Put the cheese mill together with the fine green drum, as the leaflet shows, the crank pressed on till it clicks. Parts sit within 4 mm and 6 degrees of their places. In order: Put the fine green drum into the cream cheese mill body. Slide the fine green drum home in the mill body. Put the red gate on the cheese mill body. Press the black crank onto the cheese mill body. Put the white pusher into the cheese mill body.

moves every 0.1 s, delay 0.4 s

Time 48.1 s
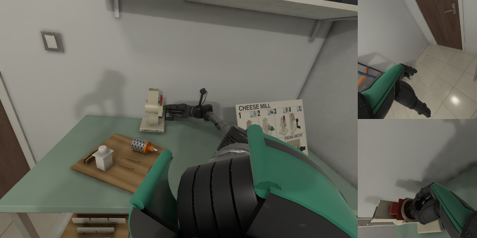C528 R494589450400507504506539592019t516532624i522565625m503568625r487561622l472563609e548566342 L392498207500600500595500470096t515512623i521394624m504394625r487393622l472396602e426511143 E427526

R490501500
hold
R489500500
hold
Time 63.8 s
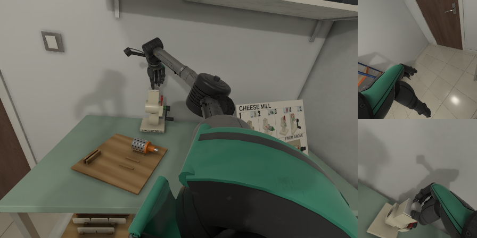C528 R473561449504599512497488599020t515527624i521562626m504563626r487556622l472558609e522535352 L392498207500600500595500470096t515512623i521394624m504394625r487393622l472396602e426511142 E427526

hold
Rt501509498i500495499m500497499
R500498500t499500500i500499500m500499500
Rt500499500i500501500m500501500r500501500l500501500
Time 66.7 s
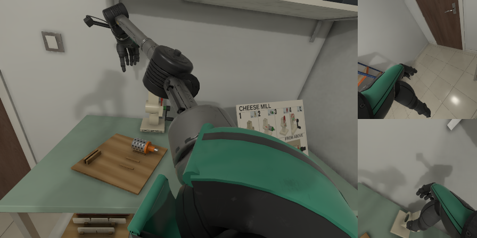C528 R444538437504599512497488599075t514501624i521592626m504591626r487592622l472594608e495521346 L392498207500600500595500470096t515512623i521394624m504394625r487393622l472396602e426511143 E427526

hold
hold
hold
hold
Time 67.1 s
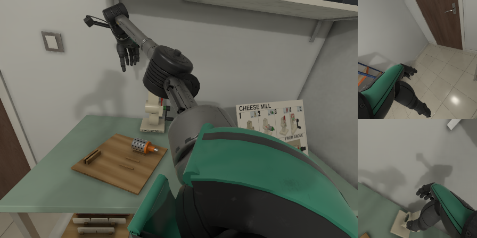C528 R444538437504599512497488599075t514501624i521592626m504591626r487592622l472594608e495521346 L392498207500600500595500470096t515512623i521394624m504394625r487393622l472396602e426511143 E427526

hold
hold
hold
hold
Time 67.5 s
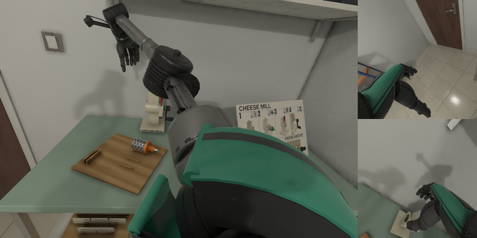C528 R444538437504599512497488599075t514501624i521592626m504591626r487592622l472594608e495521346 L392498207500600500595500470096t515512623i521394624m504394625r487393622l472396602e426511143 E427526

done
